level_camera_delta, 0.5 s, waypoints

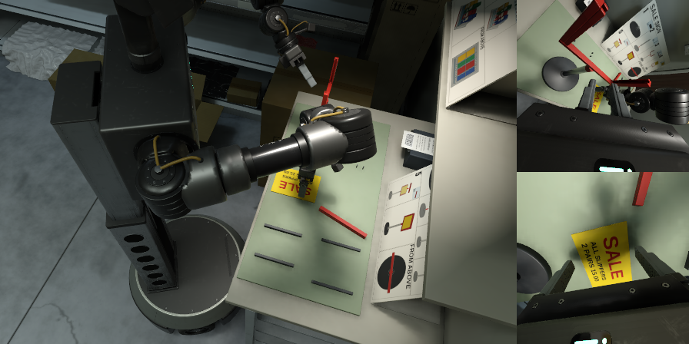R 184 1082 684, 0 100 0, -29 0 -96, 110. L 185 857 891, 59 64 -50, -3 -59 -80, 26. Base. Camera 1996, 2 84 55, 100 -3 0

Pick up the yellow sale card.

R500500499500500500500 L480436448566551526500 B500500500
